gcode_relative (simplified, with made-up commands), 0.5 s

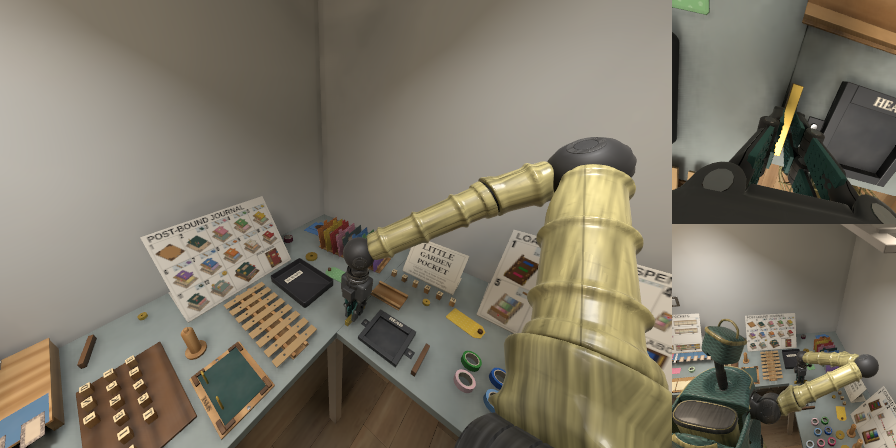R 524 -331 35, 2 1 -100, -94 -35 -2, 11. Base. Head -29 30. Camera 129 -45 634, 76 -42 -50, -49 -87 0

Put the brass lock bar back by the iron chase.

G91 G1 X0.0 Y-0.3 Z-3.9 A0.0 B0.0 C0.0 S28.6
